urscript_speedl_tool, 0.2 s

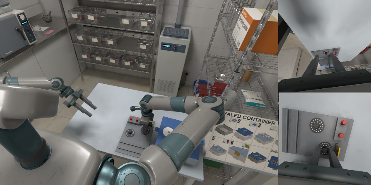R 57 890 607, 0 100 -1, 25 1 97, 32. L -281 754 645, 69 70 -18, 25 0 97, 50. Base. Camera 912, 1 68 74, 100 -2 0

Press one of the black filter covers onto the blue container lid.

speedl(in_tool([-0.003, 0.000, 0.003, 0.00, 0.00, 0.00]), a=5) # right
rq_move(192) # right
speedl(in_tool([0.000, 0.000, 0.000, 0.00, 0.00, 0.00]), a=5) # left
rq_move(155) # left
set_base([0.000, 0.000, 0.00])
